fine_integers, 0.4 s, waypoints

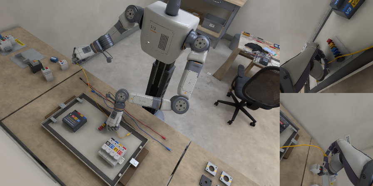R 492 -311 260, 26 -51 -82, 92 -12 37, 0, tips 18 36 107, 19 55 109, 6 45 62, -10 43 56, -22 42 51. L 569 66 25, 0 31 -95, -100 -1 0, 0, tips 18 -38 106, 20 -49 107, 7 -45 62, -10 -43 56, -22 -42 51. Base. Camera 938 361 942, -58 -29 -76, -58 80 14
49246,-31083,26028,19860,15798,-1656,0,1822,3591,10677,1860,5517,10854,643,4525,6219,-996,4336,5564,-2202,4214,5061,56946,6640,2480,-20612,20468,3272,0,1757,-3811,10588,2018,-4855,10727,678,-4491,6248,-995,-4281,5598,-2182,-4183,5072,0,0,0

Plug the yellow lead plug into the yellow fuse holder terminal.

49246,-30982,26028,19865,15776,-1630,0,2039,5892,9076,2457,3218,8856,645,4445,6277,-1026,4274,5587,-2150,4171,5093,57022,6529,2299,-20594,20506,3263,0,1857,-4411,10345,2057,-4302,10387,678,-4493,6240,-1008,-4306,5592,-2119,-4126,5109,-1,17,-2
